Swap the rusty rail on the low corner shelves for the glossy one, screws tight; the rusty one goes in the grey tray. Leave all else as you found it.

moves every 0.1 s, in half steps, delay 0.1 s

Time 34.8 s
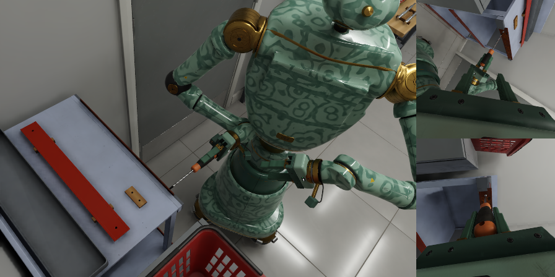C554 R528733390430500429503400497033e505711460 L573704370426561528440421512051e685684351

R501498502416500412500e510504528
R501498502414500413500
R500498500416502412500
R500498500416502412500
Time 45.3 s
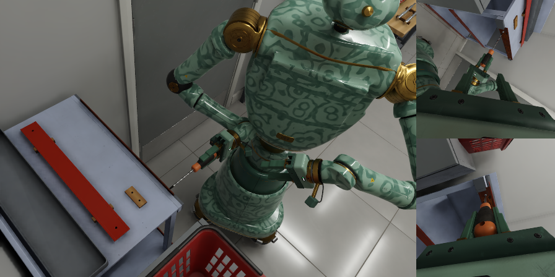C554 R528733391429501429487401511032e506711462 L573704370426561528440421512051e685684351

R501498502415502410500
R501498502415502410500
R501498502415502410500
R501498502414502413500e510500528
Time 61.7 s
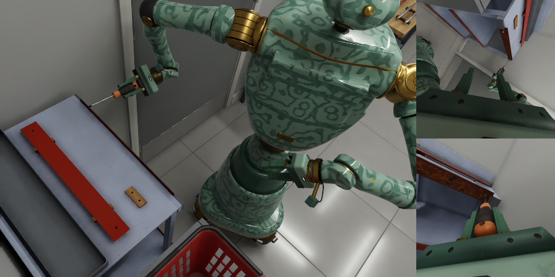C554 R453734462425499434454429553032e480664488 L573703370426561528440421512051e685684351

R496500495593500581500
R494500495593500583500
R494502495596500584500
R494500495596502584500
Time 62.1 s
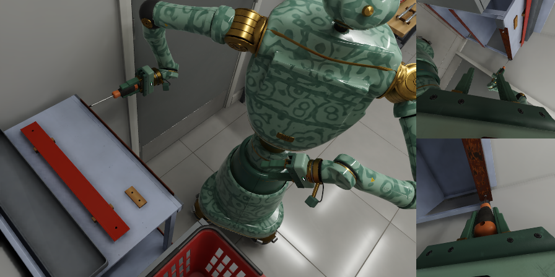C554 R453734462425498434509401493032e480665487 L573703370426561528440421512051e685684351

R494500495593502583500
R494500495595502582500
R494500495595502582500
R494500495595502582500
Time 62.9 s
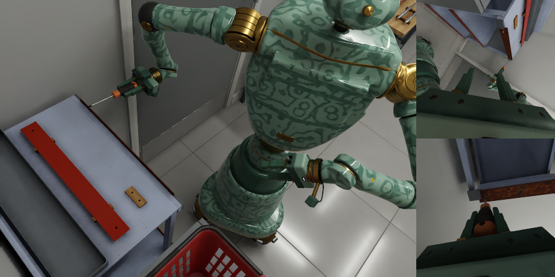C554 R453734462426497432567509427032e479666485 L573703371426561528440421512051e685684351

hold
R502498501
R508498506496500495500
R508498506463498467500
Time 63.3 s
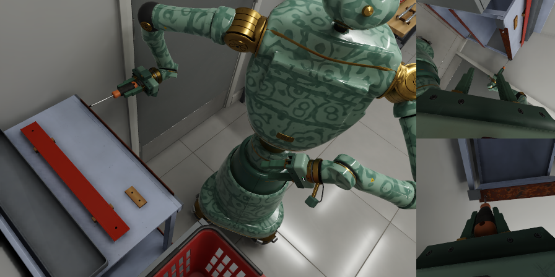C554 R453734462426498432567510426032e479666485 L573704370426561528440421512051e685684351

R506498505429498437500
R502500501412498422500e500500500
R502500499410498420500
R499498498407498419500
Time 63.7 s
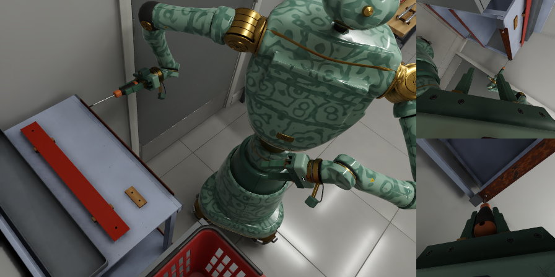C554 R454734463426498433558446438032e480666486 L573704370426561528440421512051e685684351

R501498502407498417500
R501498502407498417500
R502498499409498418500
R502498499409498418500
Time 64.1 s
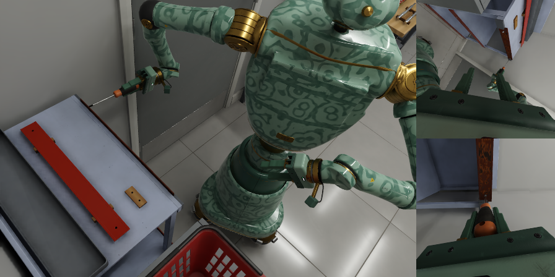C554 R454734463425498434508401494032e480665487 L573704370426561528440421512051e685684351

R500498500410498420500
R499498502407498419500
R501498502407498417500
R501498502409500416500
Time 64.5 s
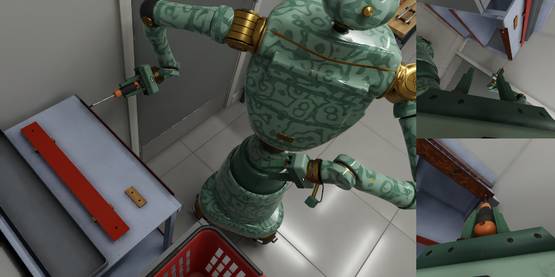C554 R454734463426499433453429553032e480664489 L573704370426561528440421512051e685684351

R500498500407500417500
R500498500407498419500
R500498500407498419500
R501500502409498418500
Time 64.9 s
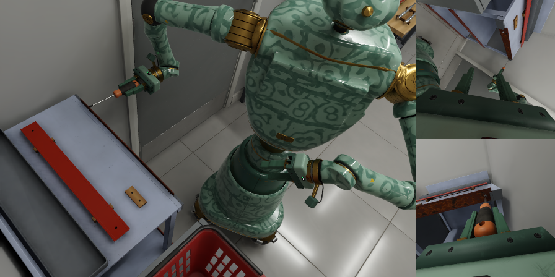C554 R454734463426500433433511573032e481663490 L573704370426561528440421512051e685684351

R501500502409498418500e504500505
R501500502409498418500
R498498501412500420500
R498500501426500432500
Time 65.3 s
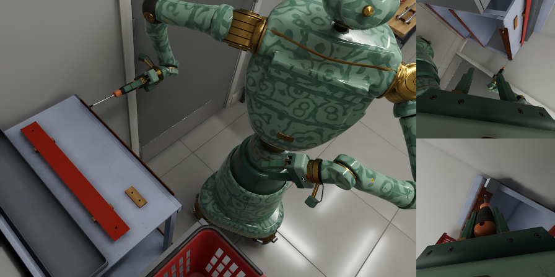C554 R454734463427500432463584539032e482663492 L573704370426561528440421512051e685684351

R497498497443500450500
R493498492467498474500
R491498490491500492500
R494498493517500516500
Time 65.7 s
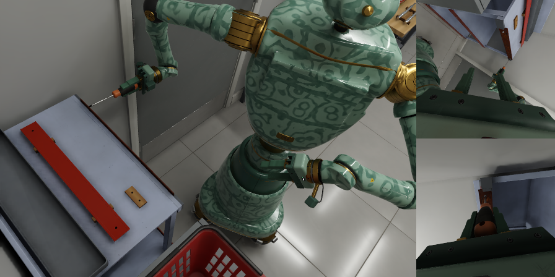C554 R453734462427499432492599508032e483663493 L573704370426561528440421512051e685684351

R494498495542500538500
R494498495566500560500
R496498495583502576500
R496498495591502584500
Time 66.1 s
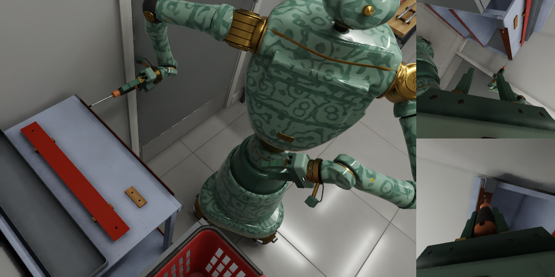C554 R453734462427500432463584539032e482663492 L573704370426561528440421512051e685684351

R496498495594502585500
R496498495596502584500
R496498495593502583500
R496498495593500583500
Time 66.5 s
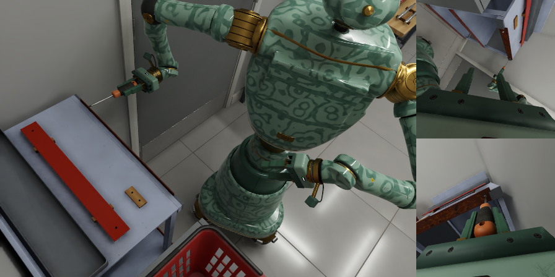C554 R453733462425500433434511574032e481663490 L573704370426561528440421512051e685684351

R496500495596500584500
R496500495594502585500
R496500495594502585500
R496500495593502583500
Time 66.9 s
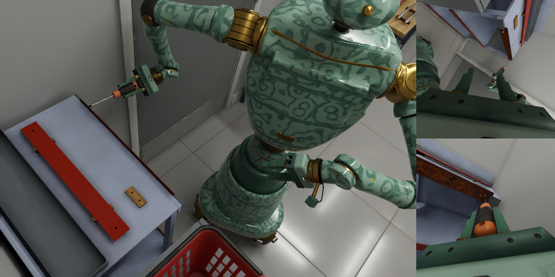C554 R453734462425498434454429554032e481664489 L573704370426561528440421512051e685684351

R496500495595502582500
R494500495595502582500
R494500495595500582500
R494500495595500582500
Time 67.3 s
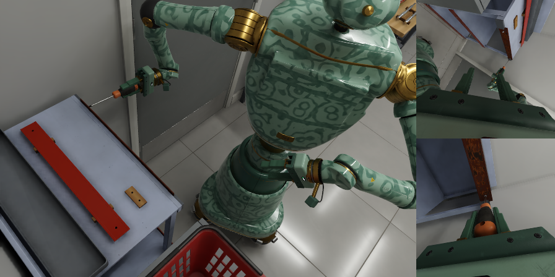C554 R453734462425497434509401494032e480665488 L573703370426561528440421512051e685684351

R494500495595502582500
R494500495595502582500e494504485
R494500495595502582500
R493498498595502582500
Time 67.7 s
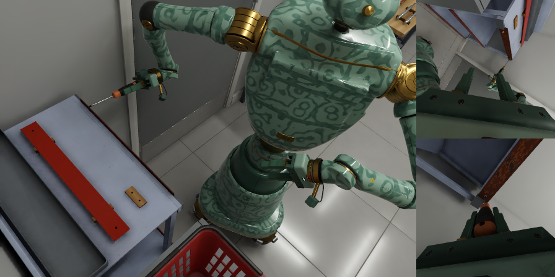C554 R453734462426497433557446438032e480666487 L573703370426561528440421512051e685684351

R493498498590500578500
R494498495558500549500
R494498495523500520500
R494498495506500505500
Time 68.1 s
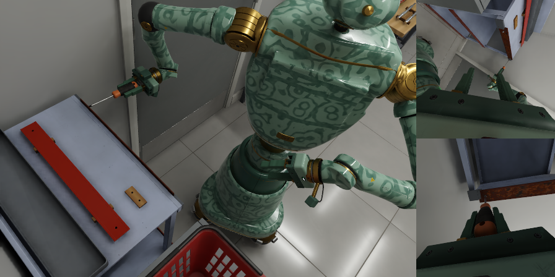C554 R453734462426498433567509426032e479666485 L573703371426561528440421512051e685684351

hold
hold
R502500501
R508498506494500495500
R508498506463498467500
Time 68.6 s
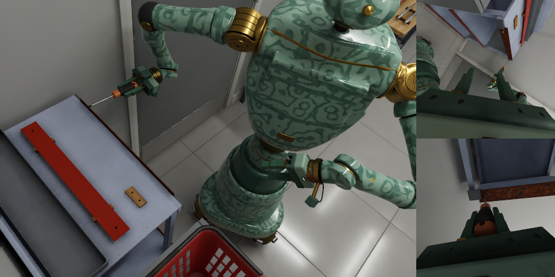C554 R453734462426498432567510426032e479666485 L573704370426561528440421512051e685684351

R506498505429498437500
R502500501413498424500
R502500499410498420500
R500498500409498418500
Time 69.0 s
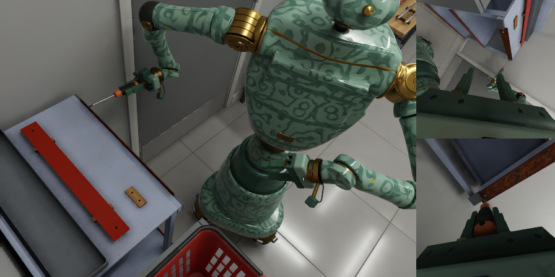C554 R455734463426497433561455434032e480666487 L573704370426561528440421512051e685684351

R500496500407498417500
R500498500407498419500
R502498499407498419500
R501498502407498419500
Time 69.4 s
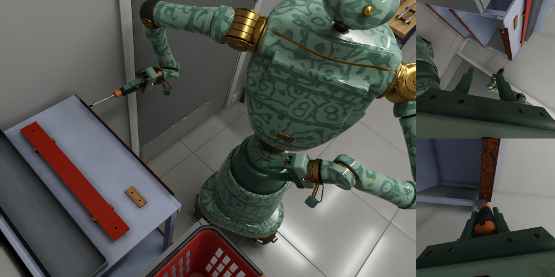C554 R454734463425498434516402485032e481665488 L573704370426561528440421512051e685684351

R501498502407498419500
R501498502407498419500e501498502
R500498500409498418500
R500498500410498420500
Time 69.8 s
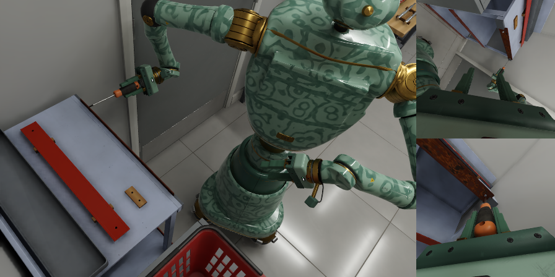C554 R455734463425499434459422548032e481664490 L573704370426561528440421512051e685684351

R500498500407498419500
R501498502407498419500
R499498502407498417500
R499500502409498418500
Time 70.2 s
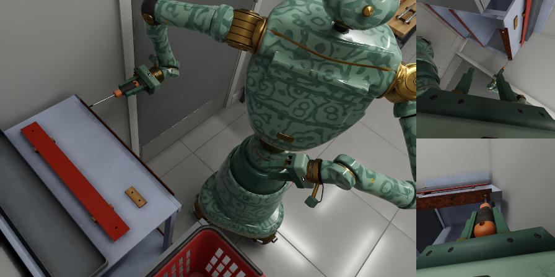C554 R454734463426499433433500574032e481663491 L573704370426561528440421512051e685684351

R500500500409498418500
R500500500407498419500
R501500502412498420500
R500500500426498432500e500500500
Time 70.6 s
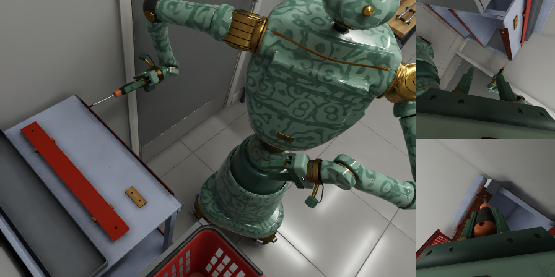C554 R454734463426499432457578546032e483663494 L573704370426561528440421512051e685684351

R497498497443500450500
R491498492469500474500
R491500492491500492500
R494498493517500516500
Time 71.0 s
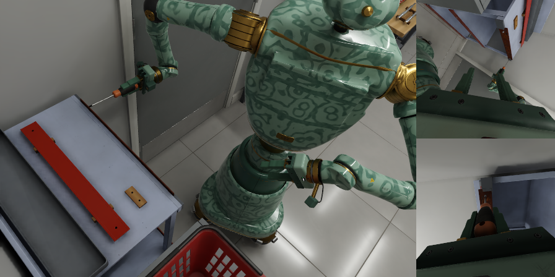C554 R453734462427499432491599508032e483663494 L573704370426561528440421512051e685684351

R494498495542500536500
R496498495566502560500
R496498495583502576500
R496498495593502583500
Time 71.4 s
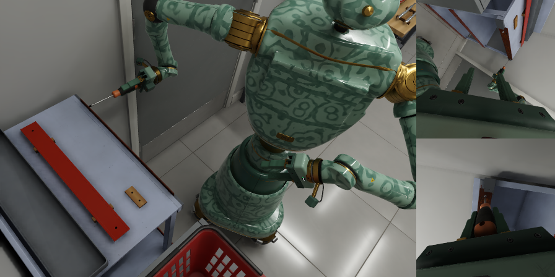C554 R453734462426499432469589533032e482663493 L573704370426561528440421512051e685684351

R496498495593502583500
R496498495593502583500
R496498495593502583500
R496498495596502584500
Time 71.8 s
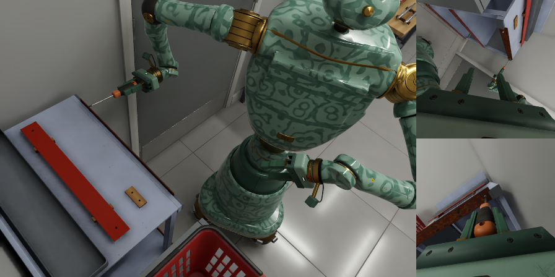C554 R453734462425499433435522573032e481663491 L573704370426561528440421512051e685684351

R496500495593500583500
R496500495596500584500
R496500495593502583500
R496500495593502583500
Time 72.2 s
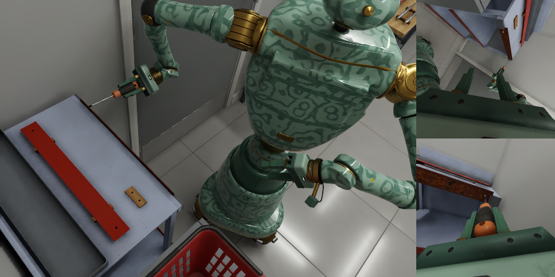C554 R453734462425498434449438559032e481664489 L573703370426561528440421512051e685684351

R494500495595502582500
R494500495596502584500
R494500495595502582500
R494500495595502582500
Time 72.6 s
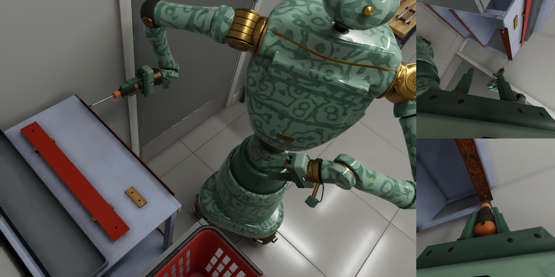C554 R454734462425497434502400502032e481665488 L573703370426561528440421512051e685684351

R494500495596502584500
R494500495596502584500
R494500495596502584500
R494498495595502582500
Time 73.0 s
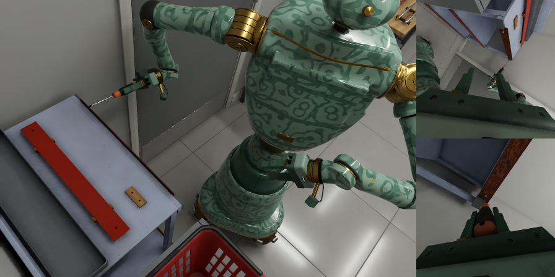C554 R454734462426497433553437444032e480666487 L573703370426561528440421512051e685684351

R493498496590502578500
R493498496559500551500
hold
R494498495
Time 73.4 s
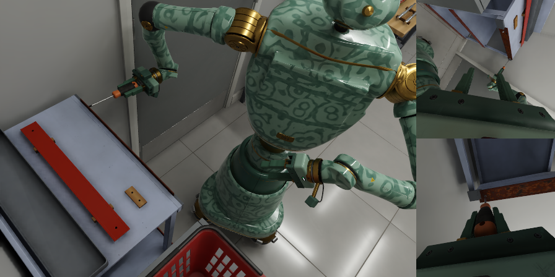C554 R453734462426497432567508426032e480666486 L573703370426561528440421512051e685684351

R494498495502500501500
hold
hold
R502498501
R508498506494500495500
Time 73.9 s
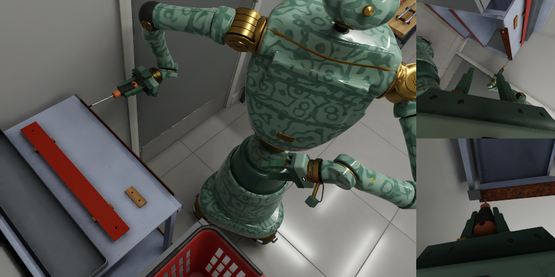C554 R453734462426497432567510427032e480666486 L573703370426561528440421512051e685684351

R510498505463498467500
R505498503429498437500
R502500501412498422500e501498502
R500500500409498418500
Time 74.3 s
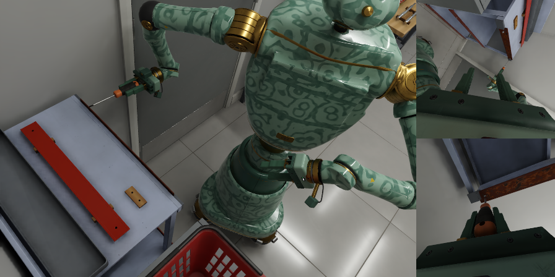C554 R454734463426497433566477429032e480666487 L573704370426561528440421512051e685684351

R500498500407498419500
R502496499407498419500
R502498501407498417500
R500498500407498419500
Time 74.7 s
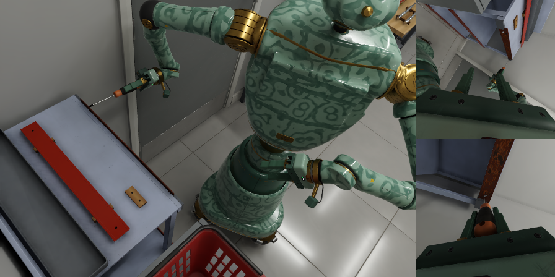C554 R455734463425498433530410469032e480665488 L573704370426561528440421512051e685684351

R500498500409498418500
R500498500409498418500
R501498502407498419500
R501498502408498421500
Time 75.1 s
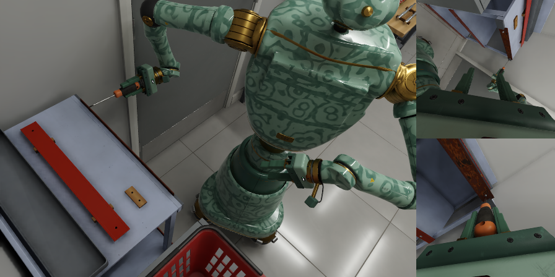C554 R455734463425499434471410533032e481664489 L573704370426561528440421512051e685684351

R501498502407498419500
R501498502409498418500
R500500500409498418500e501496502
R500500500409498418500
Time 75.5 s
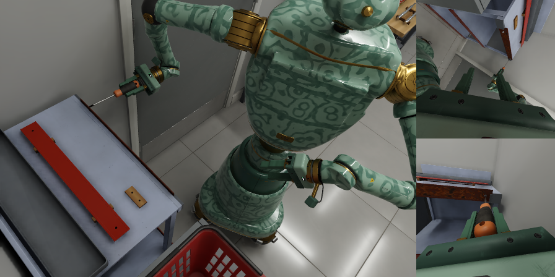C554 R455734463426500433435478573032e482663491 L573704370426561528440421512051e685684351

R498498501407498417500
R499498502407500417500
R501498502407500417500
R501500502412498420500e504504505
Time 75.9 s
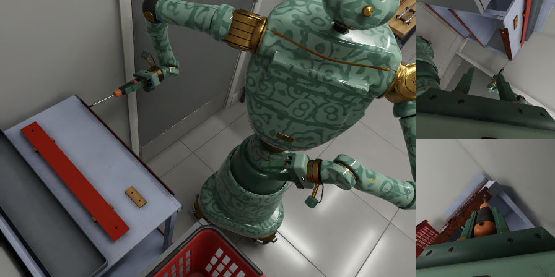C554 R454734463426500433447562558032e482663493 L573704370426561528440421512051e685684351

R499500498426498434500
R496500495443498450500
R494500493467500472500
R491498492492500494500
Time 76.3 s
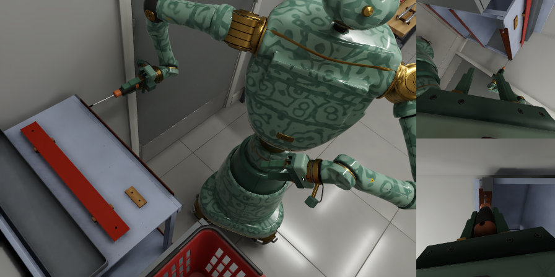C554 R454734463427500432488598513032e483663494 L573704370426561528440421512051e685684351

R492498494519500515500
R494498495542500536500
R496498495565502558500
R496498495585502575500
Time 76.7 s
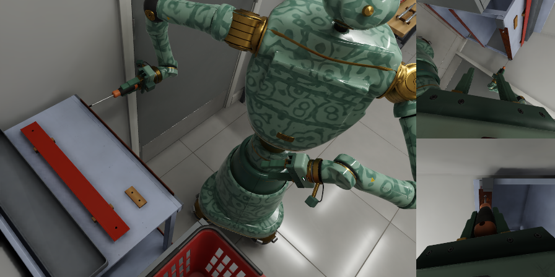C554 R453734462426500432480596521032e483663493 L573703370426561528440421512051e685684351

R496498495593502581500
R494498495593500583500
R496498495594500585500
R496498495593502583500
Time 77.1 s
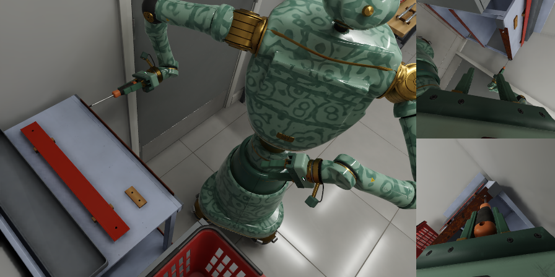C554 R453733462426500433440543567032e482663491 L573703370426561528440421512051e685684351

R496498495594502585500
R496500495596502584500
R496500495594502585500
R496500495593502581500
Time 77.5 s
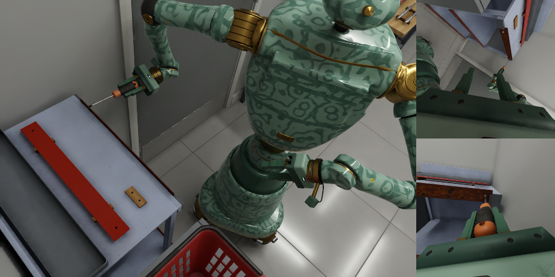C554 R454734462425499434441456568032e481664490 L573704370426561528440421512051e685684351

R496500495593502583500
R496500495595502582500
R494500495595500582500
R494500495596502584500
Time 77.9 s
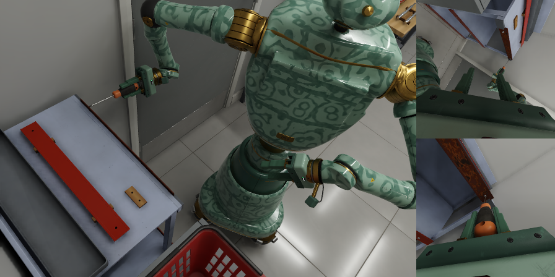C554 R454734462425498434487403519032e481665489 L573704370426561528440421512051e685684351

R494500495595502582500
R494500495595502582500
R494500495595502582500
R495500497593502583500
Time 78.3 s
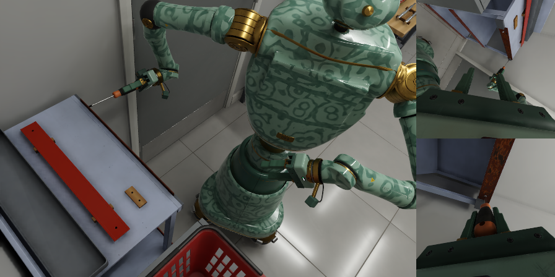C554 R454734462425497434543422455032e480666488 L573703370426561528440421512051e685684351

R493500498595502582500
R493498498590500578500
R494498495558500549500
hold
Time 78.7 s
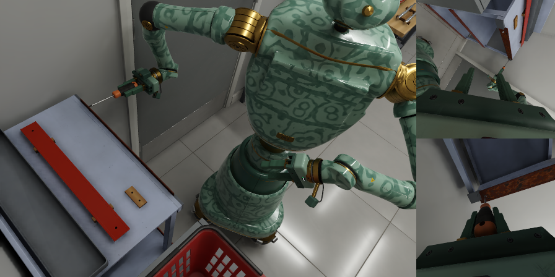C554 R453734462426497432568498426032e480666486 L573703370426561528440421512051e685684351

hold
hold
R497498497
R499498498
R507500504
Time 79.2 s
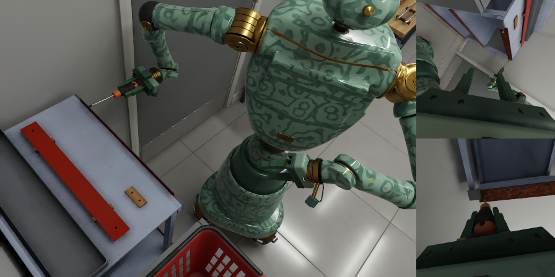C554 R453734462426497432567510426032e480666486 L573704370426561528440421512051e685684351

R518500511498498499500
R536504508485494486500
R549510498470490469500
R555516475452486452500
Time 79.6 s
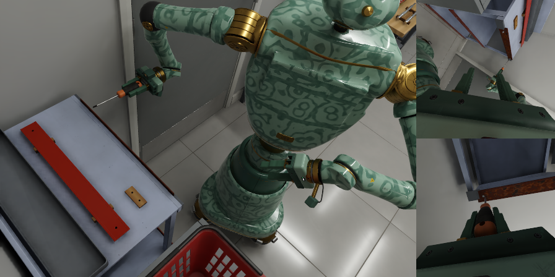C554 R458735463428498431569500428032e480667487 L573704370426561528440421512051e685684351

R560518457439480435500e509524502
R564518448431478420500e505520496
R563516446429478415500e505520496
R559512447433480414500
